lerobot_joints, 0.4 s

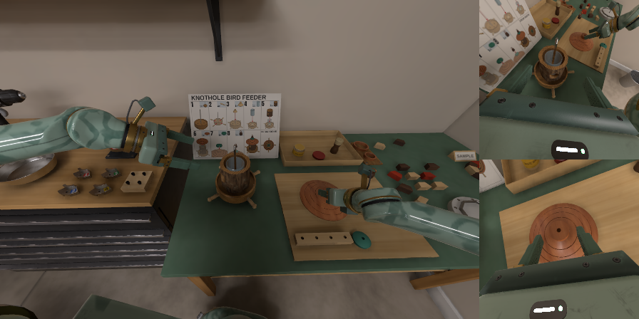R joints 73 58 -93 118 44 -68 -87, 524 -246 77, 66 6 -75, 10 -99 0, 66. L joints 103 80 -100 128 -84 38 -32, 451 206 261, 43 -71 -56, -86 -51 -2, 100. Torso joints 334. Base. Camera 149 15 554, 71 13 -70, 18 -98 0
{"right_j1.pos": 72.8, "right_j2.pos": 58.4, "right_j3.pos": -92.8, "right_j4.pos": 117.9, "right_j5.pos": 44.5, "right_j6.pos": -67.9, "right_j7.pos": -87.3, "right_grip.pos": 60, "left_j1.pos": 103.2, "left_j2.pos": 80.4, "left_j3.pos": -99.7, "left_j4.pos": 127.8, "left_j5.pos": -83.6, "left_j6.pos": 37.8, "left_j7.pos": -32.2, "left_grip.pos": 90, "t1.pos": 333.8, "forward.pos": 0.0, "left.pos": 0.0, "turn_left.pos": 0.0}

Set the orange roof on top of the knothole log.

{"right_j1.pos": 72.8, "right_j2.pos": 54.6, "right_j3.pos": -94.6, "right_j4.pos": 111.0, "right_j5.pos": 42.2, "right_j6.pos": -63.4, "right_j7.pos": -88.4, "right_grip.pos": 60, "left_j1.pos": 103.1, "left_j2.pos": 80.4, "left_j3.pos": -99.8, "left_j4.pos": 127.8, "left_j5.pos": -83.5, "left_j6.pos": 37.6, "left_j7.pos": -32.4, "left_grip.pos": 90, "t1.pos": 334.9, "forward.pos": 0.0, "left.pos": 0.0, "turn_left.pos": 0.0}
